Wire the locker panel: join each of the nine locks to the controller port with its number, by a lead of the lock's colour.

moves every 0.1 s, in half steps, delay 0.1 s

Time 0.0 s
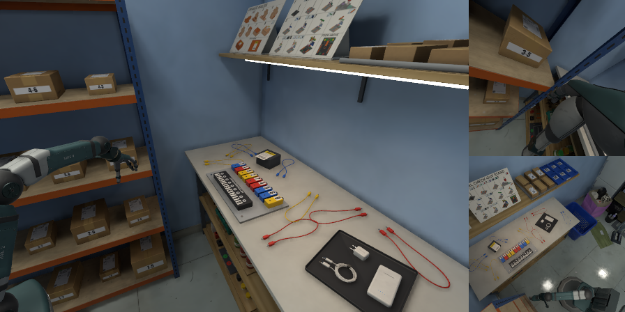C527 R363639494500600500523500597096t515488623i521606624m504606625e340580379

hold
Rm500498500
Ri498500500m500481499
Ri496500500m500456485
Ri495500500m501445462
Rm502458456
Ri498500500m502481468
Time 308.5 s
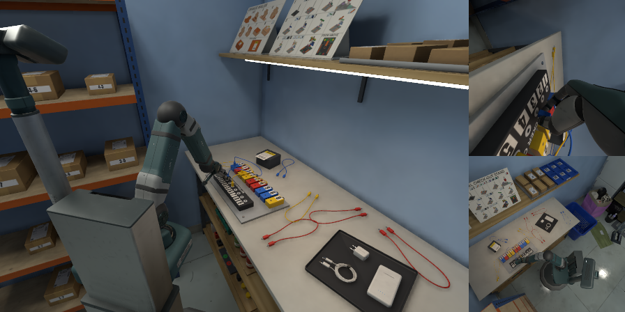C527 R484667527564574522468500595000t514539623i517561625m507545563e444552444

hold
R501502497t502518493i502478492
R501500497t501506498i500492498
R502500499t500499500i500501500
R502498499t500497500i501503500
Rt500496500
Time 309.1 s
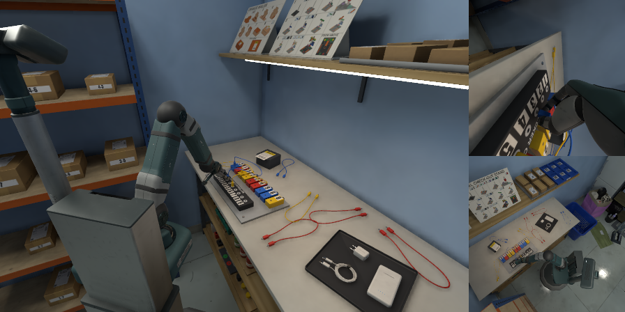C527 R484667527563574521468500595000t514539623i517563626m507545563e444552444

hold
R500496500
R498494501i500500499
R496490500
R494490499
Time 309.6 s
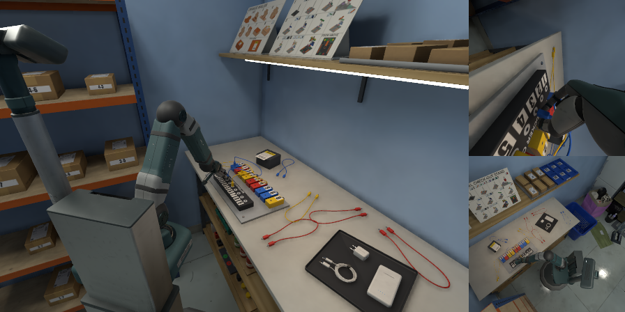C527 R484666527563574521468500595005t514535623i518565626m507545563e444551443

R497494499t500497500i499499500m500499503
R500498500500500500500t501496501i498499500m500499506
Rt501496501m500500507
Rt501497501m500500506
Rt500503501i499497501m500500507
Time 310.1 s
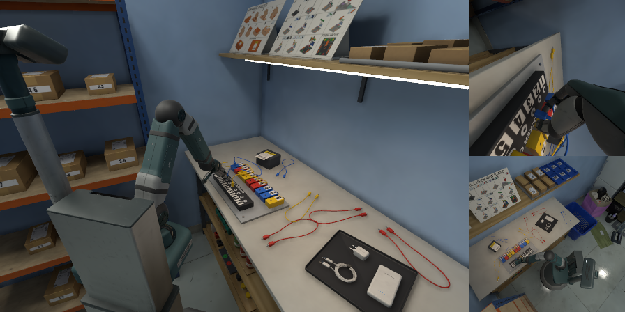C527 R484665527563575521468500595007t515532624i516564625m507544568e443551442

Ri499497500
Rt500505500i500495500
Rt500506500i500499500
Rt500505500
Rt500501499i500497499
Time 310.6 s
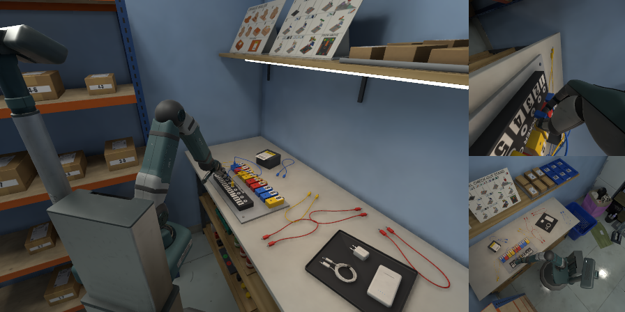C527 R484664527563574522468500595002t515535625i515562626m507544575e443551442

R500500500t501509496i502487496m500500498
Rt503518493i504478492m500500497
Rt503524490i505474489m500500497
Rt503524490m500500497
Rm500500497
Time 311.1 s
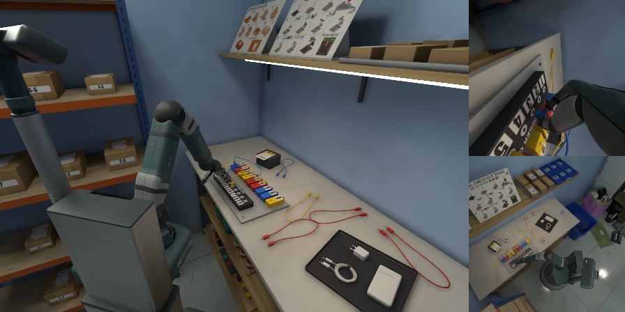C527 R484664527563574522468500595000t515537624i516559625m507544572e443550442

Rm500500497
Rm500500497
hold
R496500500t502521491i504478491m500500497
R493500500500498500500t502520492i504479492m500500497
Rt502519492i504480492m500500497
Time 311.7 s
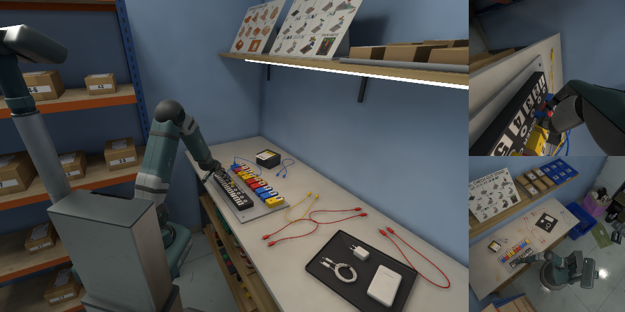C527 R483664527563575522467500595000t515537624i516559625m507544567e443550442

Rt502517493i502480492m500500497
Rm500501498
R502504499t503516494i502481492m500501498
hold
hold
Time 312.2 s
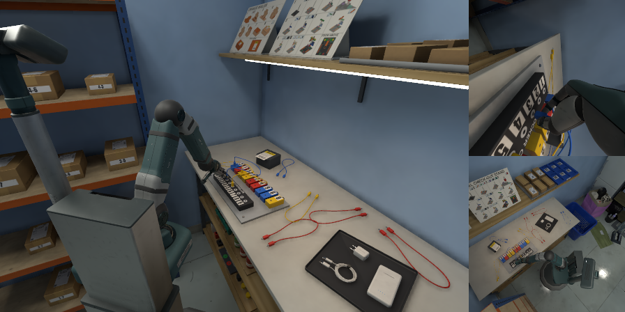C527 R483664527563574522467500594000t514538624i516560625m507545563e443550442

R499504498
hold
Rt504519492i502479491
Rt504524490i503474488
R498504497t505525489i503473487
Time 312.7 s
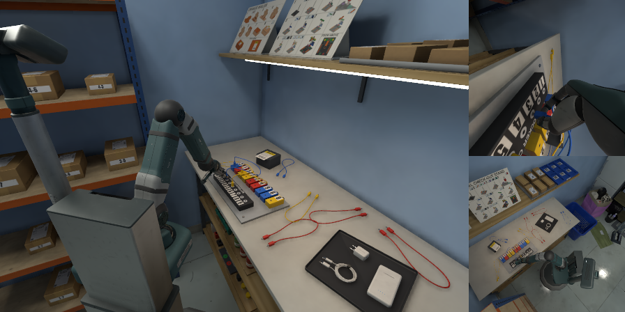C527 R483664527563574522467500594000t515538624i518560625m507545562e443550442

hold
hold
R502506499
R503510498
R502512496
